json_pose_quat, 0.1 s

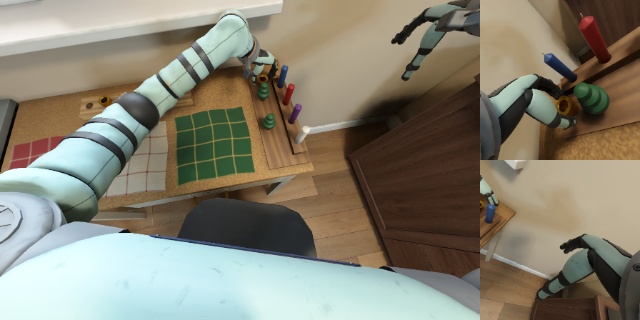R 519 -281 984, 0 0 -100, 100 0 0, 81, tips 13 -10 103, 18 89 104, 3 90 105. L 610 -3 801, 0 0 -100, -59 81 0, 48, tips 13 -9 105, 17 -70 105, 4 -70 105. Base. Head 7 59. Camera 167 7 1258, 31 7 -95, 12 -99 -3
{"right": {"position": [0.519, -0.281, 0.984], "rotation": [0.001, -0.707, -0.707, 0.001], "gripper": 0.081, "thumb": [0.013, -0.010, 0.103], "index": [0.018, 0.089, 0.104], "middle": [0.003, 0.090, 0.105]}, "left": {"position": [0.610, -0.003, 0.801], "rotation": [0.001, -0.311, 0.950, -0.001], "gripper": 0.048, "thumb": [0.013, -0.009, 0.105], "index": [0.017, -0.070, 0.105], "middle": [0.004, -0.070, 0.105]}, "base": [0.000, 0.000, 0.000], "head": [0.127, 1.033]}

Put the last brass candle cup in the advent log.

{"right": {"position": [0.520, -0.281, 0.984], "rotation": [0.000, -0.707, -0.707, 0.001]}, "left": {"gripper": 0.038, "thumb": [0.013, -0.014, 0.105], "index": [0.017, -0.065, 0.106], "middle": [0.004, -0.065, 0.105]}}
